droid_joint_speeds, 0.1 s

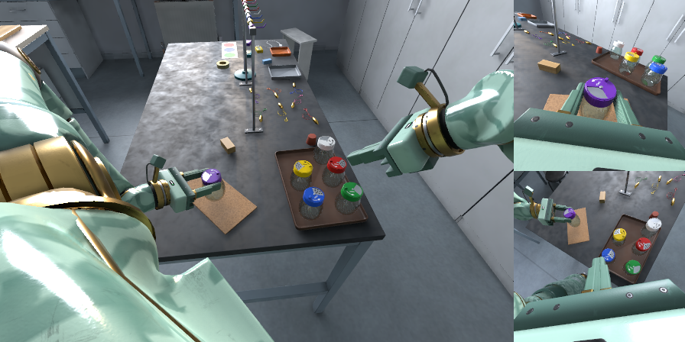R joints 82 -1 -68 76 -117 83 -49, 467 179 272, -6 64 -77, 99 10 0, 0. L joints -2 94 -71 115 -63 -76 -1, 315 465 85, 96 -9 -28, -9 -100 -2, 51. Torso joints 346. Camera 117 60 582, 46 51 -73, 74 -67 0

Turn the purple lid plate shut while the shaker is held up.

[0.00, 0.00, 0.00, 0.00, 0.00, 0.00, 0.00, 1.00, 0.00, -0.06, 0.01, -0.07, -0.03, 0.03, 0.00, 0.64, 0.000]
